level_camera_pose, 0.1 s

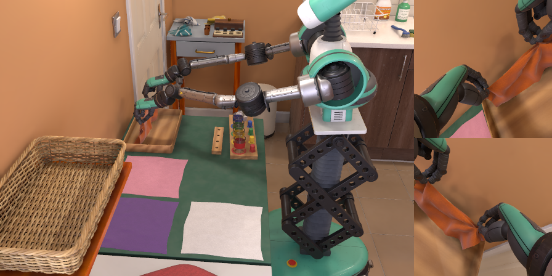R -252 885 1787, -30 95 2, -95 -29 -11, 0, tips 17 47 121, 24 56 125, 3 50 122, -10 43 56, -22 42 51. L -269 887 1605, -30 95 3, 92 29 -28, 0, tips 19 -41 122, 23 -55 124, 7 -45 124, -10 -43 56, -22 -42 51. Base. Camera 1782, 0 52 86, 100 -1 0
R437721697470595502405471489000t500500500i500500500m500500500r500500500l500500500 L433722651470595503592529472000t500500500i500500500m500500500r500500500l500500500 B500500500

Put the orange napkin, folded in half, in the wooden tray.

R441724697474597502404475489000t503522487i497485493m502492495r499499499l501500500 L436725651475597502593525472000t498490496i499502500m498506496l501501500
